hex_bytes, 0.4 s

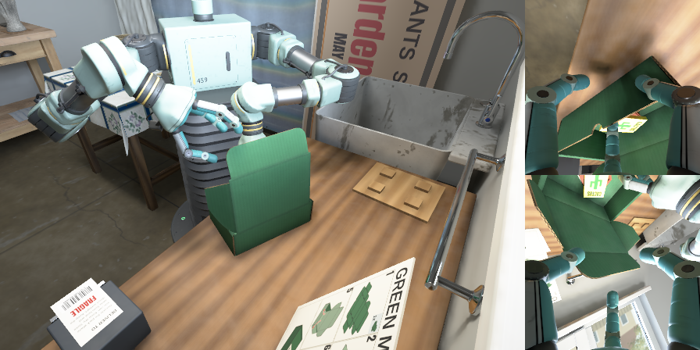R -84 310 546, 75 66 11, 48 -64 60, 78, tips 0 -48 147, 41 23 146, -41 24 147. L -15 540 687, 9 97 -24, 94 0 35, 66, tips 0 41 147, 36 -21 147, -36 -20 147. Base. Camera 1362, 0 60 80, 100 0 0

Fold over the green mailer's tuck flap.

78C82983280B8D88DA6F68008008008008008008008008008018068007FA80080F872800800800800800800800800800800800800
